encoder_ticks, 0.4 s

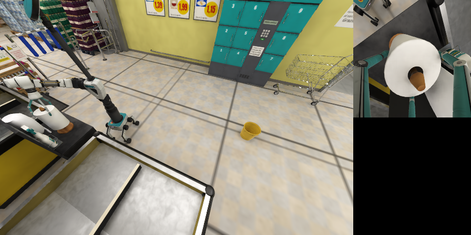R joints 127 38 -82 91 -79 102 -136, 567 -107 1159, 30 6 -95, 93 18 31, 138, tips 0 -77 201, 63 34 201, -67 38 200. Torso joints 247. Base. Camera 1104 1205 1980, -63 -10 -77, -16 99 0
3490,2485,1112,3081,1149,3208,501,138,0,-77,201,63,34,201,-67,38,200,247,0,0,2048

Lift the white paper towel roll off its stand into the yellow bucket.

3633,2407,1059,2883,1227,3277,404,122,0,-42,203,11,15,197,-9,7,196,247,0,0,2048
